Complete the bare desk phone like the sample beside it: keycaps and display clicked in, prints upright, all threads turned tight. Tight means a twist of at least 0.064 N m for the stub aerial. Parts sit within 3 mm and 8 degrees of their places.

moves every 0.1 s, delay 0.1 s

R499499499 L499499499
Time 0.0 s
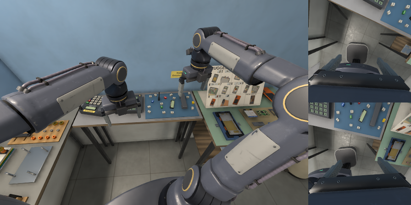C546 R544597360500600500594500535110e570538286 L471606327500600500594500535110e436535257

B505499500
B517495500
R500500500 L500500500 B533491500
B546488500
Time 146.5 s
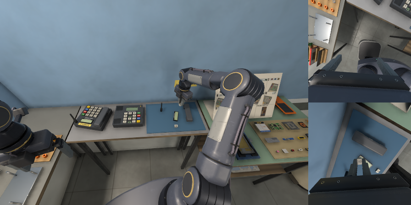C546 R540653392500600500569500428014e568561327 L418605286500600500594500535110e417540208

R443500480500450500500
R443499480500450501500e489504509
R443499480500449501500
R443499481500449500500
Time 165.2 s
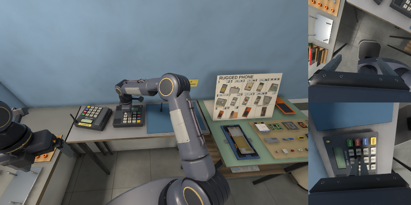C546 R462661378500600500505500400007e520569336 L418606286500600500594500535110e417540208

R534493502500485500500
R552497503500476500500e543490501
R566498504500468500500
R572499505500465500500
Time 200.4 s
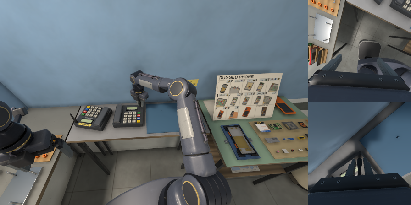C546 R477663400500600500595500469023e530583346 L418605286500600500594500535110e417540208

R500499500500446500500
R501499500500446500500
R500499499500445500500
R501500499500445500500e505508503
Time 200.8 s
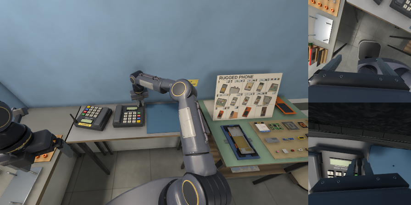C546 R477663400500600500589500545023e532586347 L418605286500600500594500535110e417540208

R501500499500445500500
R501499499500444500500
R500499499501444500500
R500499499501445500500e504508503
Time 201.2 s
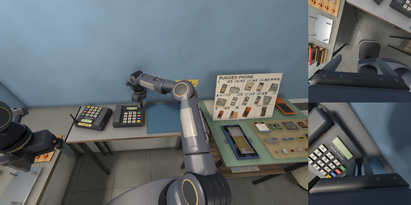C546 R477663400500600500530500596023e534589348 L418606286500600500594500535110e417540208

R501499499500445500500
R501499499500452500500
R500499500500464500500
R500500499500479500500
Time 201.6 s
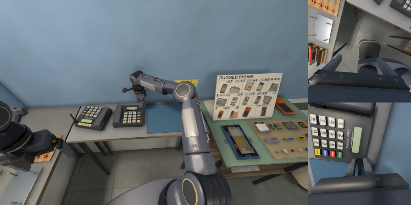C546 R477663400500600500459500591023e535591349 L418605286500600500594500535110e417540208

R500499499500492500500
R501499499
hold
R501499499500500500487
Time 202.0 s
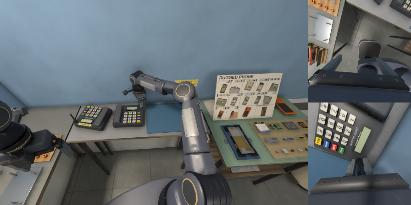C546 R477663400500600500448500585023e535591349 L418605286500600500594500535110e417540208

hold
hold
hold
hold
hold
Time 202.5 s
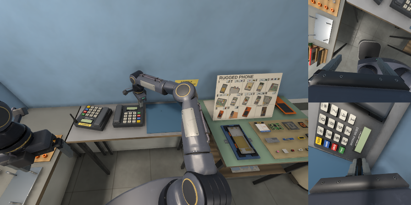C546 R477663400500600500448500585015e535591349 L418605286500600500594500535110e417540208

hold
R500499499500506500500
R500499499500516500500
R500499499500530500500
R500499499500544500500e499499499
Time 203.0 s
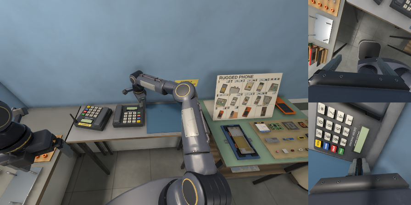C546 R477663400500600500461500592015e534590349 L418605286500600500594500535110e417540208

R500499499500552500500
R500499499500554500500
R500499499500556500500
R500499499500554500500
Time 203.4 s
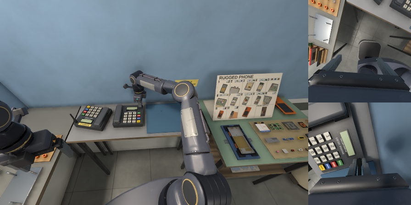C546 R477663400500600500534500594015e533588348 L418605286500600500594500535110e417540208

R500499499500555500500e497496498
R500499499500556500500
R500499499500555500500
R500499499500555500500
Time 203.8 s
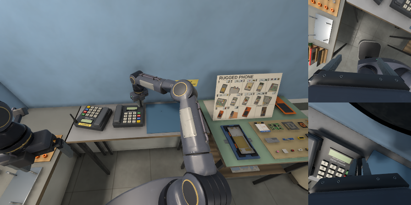C546 R477663400500600500591500541015e532586347 L418605286500600500594500535110e417540208

R500499499500555500500e496497498
R500499499500556500500
R500499499500554500500
R500499499500555500500
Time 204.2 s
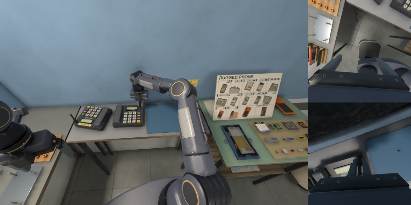C546 R477663400500600500593500464015e530583346 L418605286500600500594500535110e417540208

R500499499500556500500
R500499499500554500500
R500499499500555500500e494497498
R500499499500554500500
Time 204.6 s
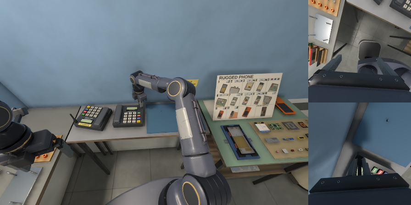C546 R477663400500600500540500408015e527581344 L418605286500600500594500535110e417540208

R500499499500548500500
R500499499500536500500
R500499499500521500500
R500499499500509500500
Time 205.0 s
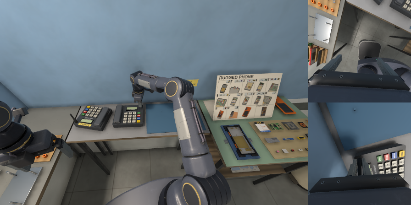C546 R477663400500600500480500402015e525579343 L418605286500600500594500535110e417540208

hold
hold
R500499499500499500510
R500499499500499500508
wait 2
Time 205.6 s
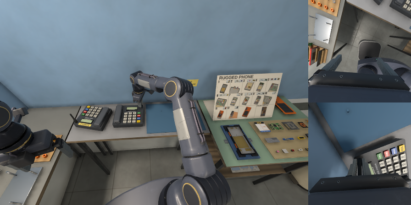C546 R477663400500600500475500403015e525579343 L418605286500600500594500535110e417540208

hold
hold
R501499499500497500500
R501499499500489500500
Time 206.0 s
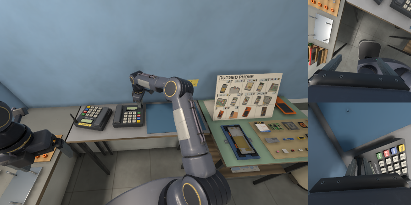C546 R477663400500600500476500403023e525579343 L418605286500600500594500535110e417540208

R501499500500477500500
R501500500500463500500e507507504
R501500499500451500500
R501499499500446500500
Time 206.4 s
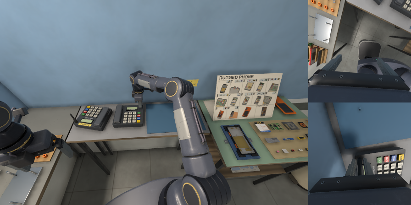C546 R477663400500600500515500401023e527581344 L418605286500600500594500535110e417540208

R501499499500445500500
R501499499500445500500
R500500499500445500500e506509505
R500500499500444500500
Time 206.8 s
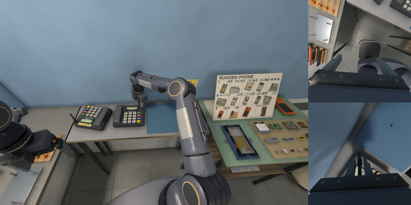C546 R477663400500600500581500441023e529583346 L418605286500600500594500535110e417540208

R501499499500445500500
R501498499500445500500
R501499499500445500500
R500500499500444500500e505509504
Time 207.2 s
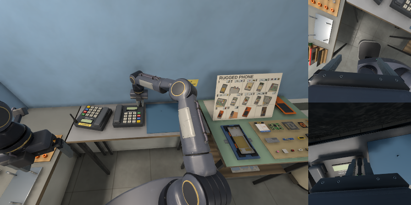C546 R477663400500600500599500517023e532585347 L418605286500600500594500535110e417540208

R500500499500444500500
R501500500500445500500
R501499499500446500500
R500499499500444500500
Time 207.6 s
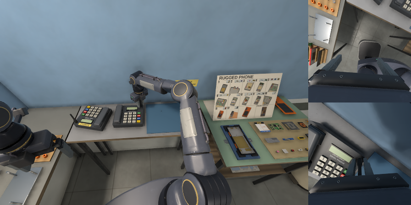C546 R477663400500600500557500582023e533588348 L418606286500600500594500535110e417540208

R500499499500444500500e504509503
R501499500500446500500
R501499499500447500500
R500499499501459500500
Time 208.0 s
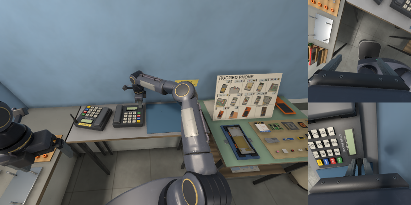C546 R477663400500600500481500598023e535591349 L418606286500600500594500535110e417540208

R501499499500471500500
R501499499500485500500
hold
hold
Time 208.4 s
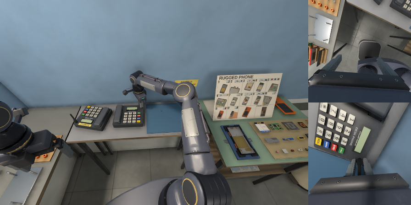C546 R477663400500600500447500585023e535591349 L418606286500600500594500535110e417540208

R501499500500500500487
hold
R500499499
hold
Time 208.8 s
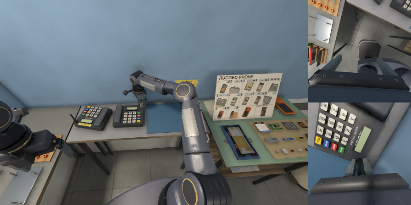C546 R477663400500600500447500585019e535591349 L418606286500600500594500535110e417540208

hold
hold
hold
R500499499500507501500
R500499499500516501500
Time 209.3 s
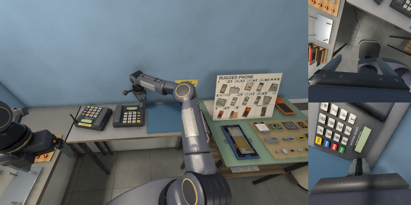C546 R477663400500600500450500587015e535591349 L418606286500600500594500535110e417540208

R500499499500530500500e499500499
R500499499500544500500
R500499499500552500500
R500499499500555500500
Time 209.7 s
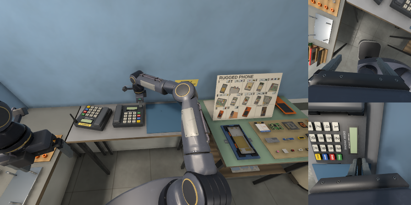C546 R477663400500600500505500600015e534589348 L418605286500600500594500535110e417540208

R500499499500555500500e497496498
R500499499500555500500
R500499499500556500500
R500499499500556500500
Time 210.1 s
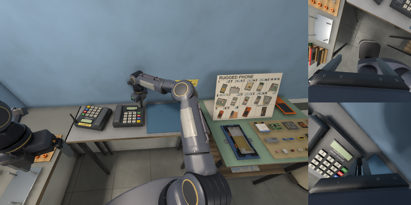C546 R477663400500600500575500567015e533587347 L418605286500600500594500535110e417540208

R500499499500555500500e496496498
R500499499500555500500
R500499499500556500500
R500499499500556500500
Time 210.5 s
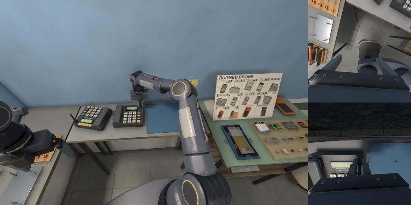C546 R477663400500600500600500493015e531584346 L418605286500600500594500535110e417540208

R500499499500555500500e495496498
R500499499500556500500
R500499499500555500500
R500499499500555500500
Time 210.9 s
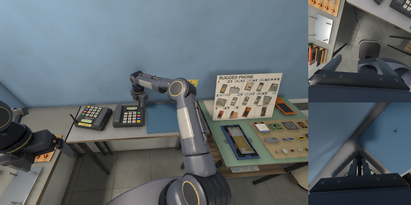C546 R477663400500600500565500424015e528582345 L418606286500600500594500535110e417540208

R500499499500555500500e494497497
R500499499500556500500
R501499499500548500500
R501499499500537500500
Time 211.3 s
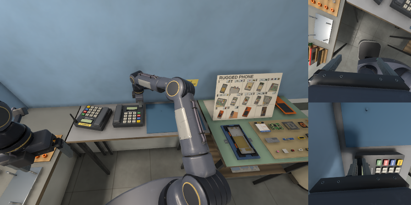C546 R477663400500600500494500400015e526580343 L418605286500600500594500535110e417540208

R501499499500521500500
hold
R500499499500502500500
hold
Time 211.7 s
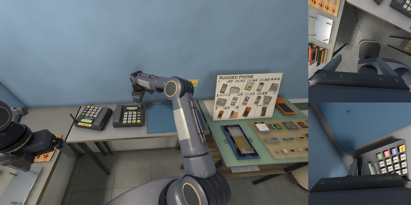C546 R477663400500600500475500403015e525579343 L418605286500600500594500535110e417540208

R500499499500500500510
R500499499500499500508
hold
R501499499500500500500
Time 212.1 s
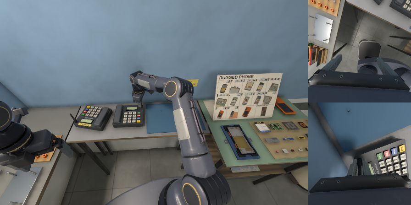C546 R477663400500600500476500403025e525579343 L418605286500600500594500535110e417540208

hold
R501499499500494500500
R501499499500484500500
R501499499500470500500
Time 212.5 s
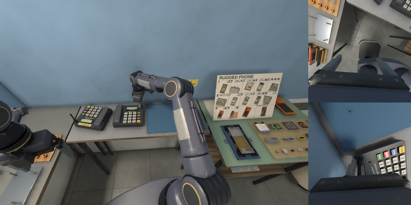C546 R477663400500600500486500401023e525579343 L418605286500600500594500535110e417540208

R501499499500457500500e507507505
R501500499500448500500
R500500500500446500500
R500499499500444500500
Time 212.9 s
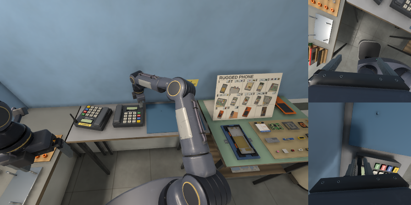C546 R477663400500600500552500415023e528582345 L418605286500600500594500535110e417540208

R500499499500445500500
R501499499500444500500e507508505
R501500499500444500500
R501499500500445500500
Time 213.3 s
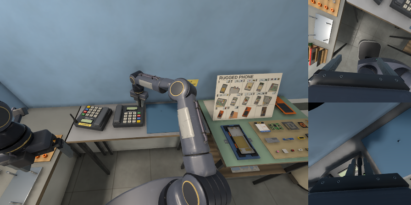C546 R477663400500600500597500478023e531584346 L418606286500600500594500535110e417540208

R501499499500445500500
R500499499500446500500
R500500499500445500500e505509503
R501500499500444500500
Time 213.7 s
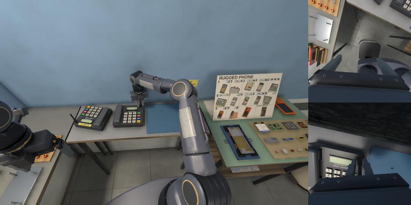C546 R477663400500600500585500553023e533587347 L418606286500600500594500535110e417540208

R501499499500444500500
R500498499500444500500
R501499500500445500500e503508503
R501500499500445500500
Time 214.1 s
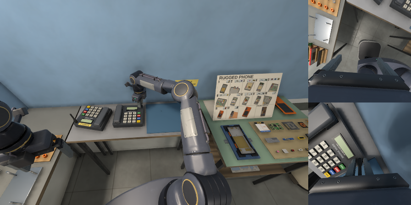C546 R477663400500600500520500598023e534589348 L418605286500600500594500535110e417540208

R501500499500445500500
R500499499501453500500
R500499500501465500500
R501499499500478500500e502506502
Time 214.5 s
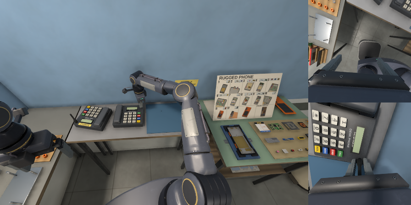C546 R477663400500600500455500589023e535591349 L418606286500600500594500535110e417540208

hold
hold
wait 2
R500499499500500500487
hold
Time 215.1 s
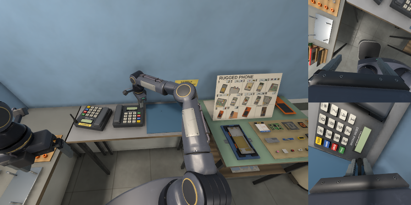C546 R477663400500600500448500585023e536592349 L418606286500600500594500535110e417540208

hold
hold
hold
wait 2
R500499499500506500500
